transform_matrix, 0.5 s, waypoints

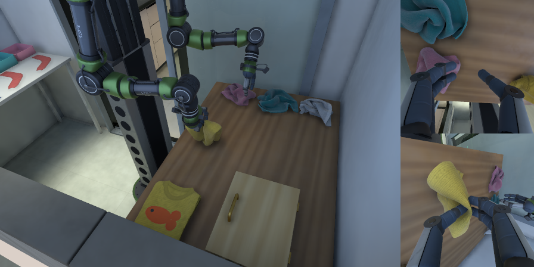R 307 -78 164, -8 67 -73, -9 73 68, 0, tips 0 -6 143, 12 9 146, -12 9 146. L 379 243 127, 0 0 -100, 9 -100 0, 40, tips 0 29 146, 12 -28 147, -12 -28 147. Base. Camera 704 -719 813, -39 61 -69, 87 48 -7
right matrix: -0.993 -0.090 -0.081 0.307 -0.121 0.728 0.675 -0.078 -0.002 0.680 -0.733 0.164; gripper: 0.000; thumb: 0.000 -0.006 0.143; index: 0.012 0.009 0.146; middle: -0.012 0.009 0.146
left matrix: 0.996 0.087 -0.004 0.379 0.087 -0.996 -0.005 0.243 -0.004 0.004 -1.000 0.127; gripper: 0.040; thumb: 0.000 0.029 0.146; index: 0.012 -0.028 0.147; middle: -0.012 -0.028 0.147
base: 0.000 0.000 0.000

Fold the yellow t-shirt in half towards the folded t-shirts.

right matrix: -0.993 -0.091 -0.079 0.308 -0.121 0.736 0.666 -0.094 -0.002 0.670 -0.742 0.155; thumb: 0.000 0.002 0.139; index: 0.012 0.001 0.143; middle: -0.012 0.001 0.143
left middle: -0.012 -0.027 0.147
